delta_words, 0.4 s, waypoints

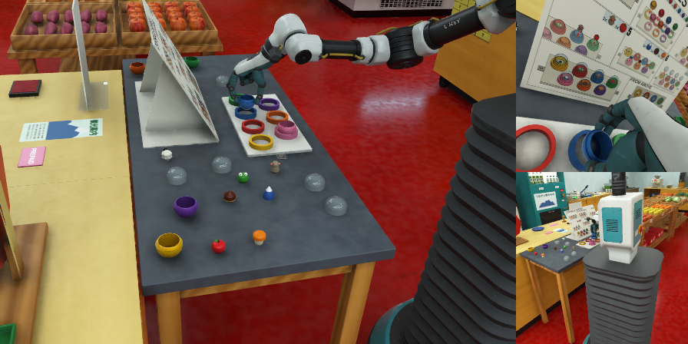R -2 584 1267, 0 100 0, -98 0 21, 41, tips 15 17 124, 24 73 125, 6 74 125, -10 42 56, -22 42 51. Base. Camera 1463, 3 55 84, 100 -5 0

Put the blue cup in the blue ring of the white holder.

R left 1 down 20 tipaway 0 close 14t501514498i499493499m500492498r499501500l500500500 B500500500
